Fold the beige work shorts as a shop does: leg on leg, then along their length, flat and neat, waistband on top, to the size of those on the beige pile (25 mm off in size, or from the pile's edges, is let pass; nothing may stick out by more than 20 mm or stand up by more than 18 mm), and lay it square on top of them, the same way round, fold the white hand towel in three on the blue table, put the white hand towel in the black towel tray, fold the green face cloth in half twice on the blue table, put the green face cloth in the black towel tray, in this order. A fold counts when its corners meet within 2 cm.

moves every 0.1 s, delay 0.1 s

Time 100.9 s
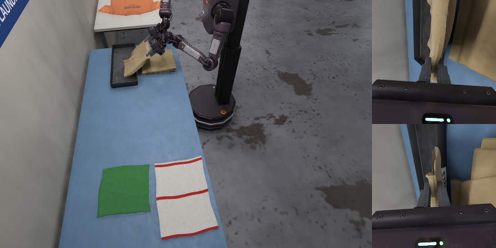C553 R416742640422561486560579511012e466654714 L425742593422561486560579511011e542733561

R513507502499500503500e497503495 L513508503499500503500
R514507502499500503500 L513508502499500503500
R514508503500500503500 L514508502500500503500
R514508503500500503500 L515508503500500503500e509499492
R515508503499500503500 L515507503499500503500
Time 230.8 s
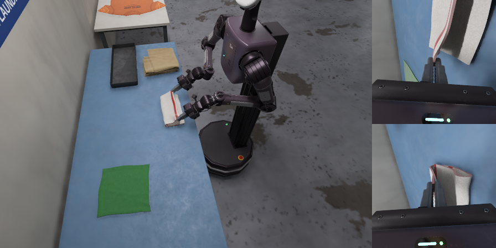C553 R474759518421559485558581511003e539723604 L484760456420558484557582511003e617730463

R500498501 L499497500500500498500
R502500501500500501500 L502500500500500500500
R504503501500500503500 L504504500500500503500
R507507500500500504500 L506507500499500504500
R507509500499500504500 L507508501499500504500
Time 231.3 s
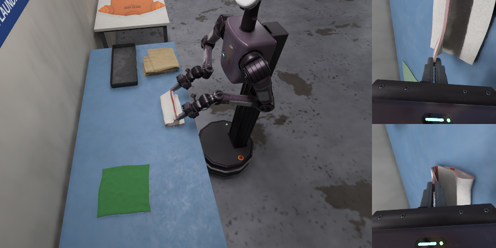C553 R473759519421559484558581511003e539722605 L484760456421559485558581511003e616730463

R507509501499501504500 L507509501499500504500
R507509501499500504500 L507509501499500504500
R506508501499500504500 L506507501500500504500
R504506501500500503500 L504506501500500503500
R504506500500500502500 L504506500499500503500
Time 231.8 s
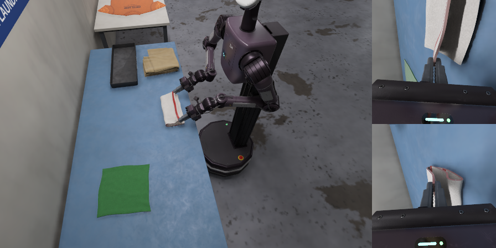C553 R477764520417553484552585509003e542723605 L487765457417553484552585510003e622727461

R504506500500500503500 L504506500499500503500
R504506500499500503500 L503506500500500503500
R503505500499500502500 L502505500500500502500
R503504500500500502500 L502505500499500502500
R502504500500500502500 L502504500499500503500
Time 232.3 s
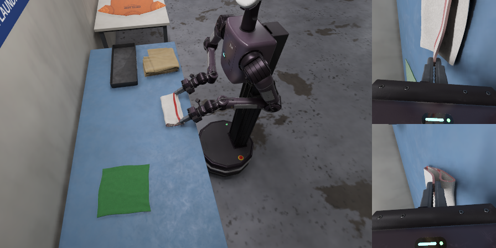C553 R478767520414549483548587509003e544724605 L488768457414549483548587509003e623726460

R502505500500500502500 L502504500
R502504500500500502500 L502504500500501502500
hold
L501500499500500501500
hold
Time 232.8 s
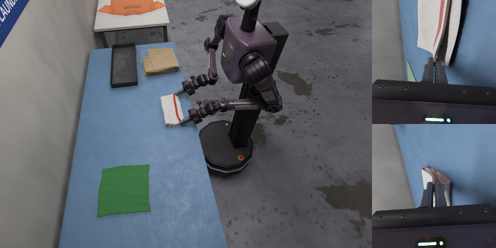C553 R479770520413546483545589509003e544724604 L489771457412545484545589508003e624726459

hold
R500495499500500499500 L499495500500500499500
R499490499500500498500e494497501 L498490499500500497500
R499489499501500497500 L497489498501500496500
R498489498501500497500 L497490498501500496500
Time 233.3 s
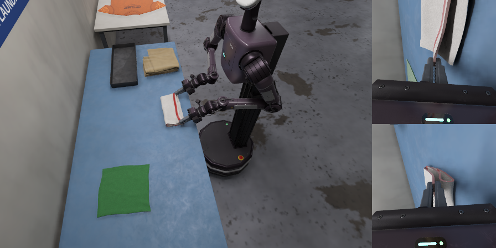C553 R478767520414548483547588509003e543724604 L488768457414548483547588508003e624726459

R497490498501500497500 L496490497501499496500
R497492497501500496500 L496492497501500496500
R496494496 L494493497501500497500
R495494495500500498500 L493494495500500498500
R494495494500500497500 L492496494500500498500
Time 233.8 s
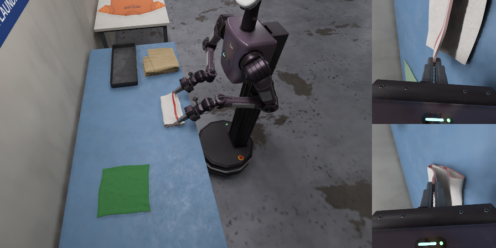C553 R476763518417553484552585510003e541723604 L485764455417554484553584510003e620728461

R495496494 L493496494501500498500e489506496
R497497496501500498500 L496498495501500498500
R499498497 L498499496500500498500
R500500498500500500500 L500502498
R501503499499500502500 L501504499500500501500
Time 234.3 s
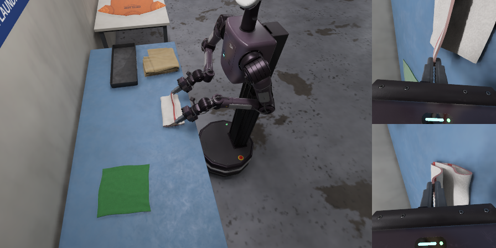C553 R474762516419557485556582510003e539724601 L482763453420557484556582511003e615731460

R502505500 L501506500
R503507500500500502500 L501509500500500501500
R503508500500500502500 L502511499500500501500
R503509500 L503512499499500501500
R504509500500500501500 L503511500500500501500
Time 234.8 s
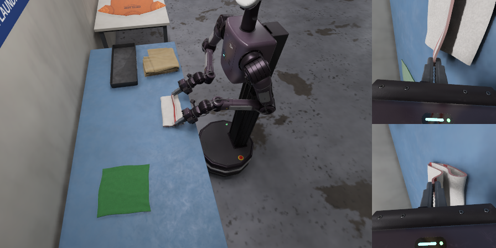C553 R474765516417554484553584510003e540725601 L482768452418556484555583510003e616730459

R505509500 L502511500500500501500
R504505500500500501500 L501507500
L501502500
hold
hold
hold
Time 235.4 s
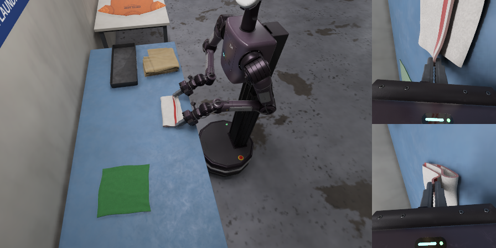C553 R475769516417553484552585510003e542725601 L482772452418555484554584510003e617730459

hold
L499496500500500500510
L497493499500500500519
L497494499
L499496499
L500498500
L500499500
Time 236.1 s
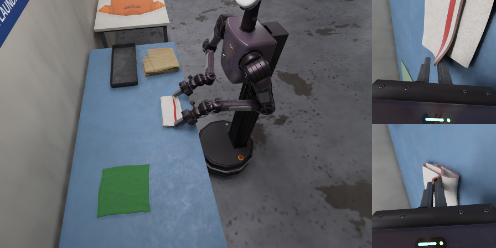C553 R475769516417553484552585510003e542725601 L481770452418555484554584510021e616731459

hold
L501499500
L504498500
L507497501
L511495502
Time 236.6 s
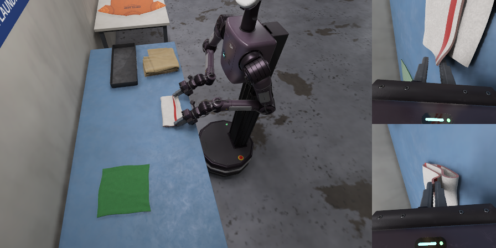C553 R475769516417553484552585510003e542725601 L481769452418555484554584510022e616731459

L513493502
L512492502
L510491502500500500506
L506491502501500496500
L503492502502500492514
